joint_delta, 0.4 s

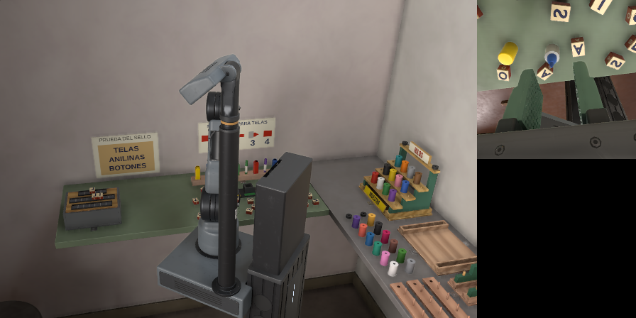R joints 66 11 128 1 42 -18, 203 -310 125, 1 1 -100, -75 -66 -1, 34. Torso joints 526. Base. Camera -564 1139 1095, 39 -79 -47, -89 -45 3

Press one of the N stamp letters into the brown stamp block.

R686568426490506321500 B500500500
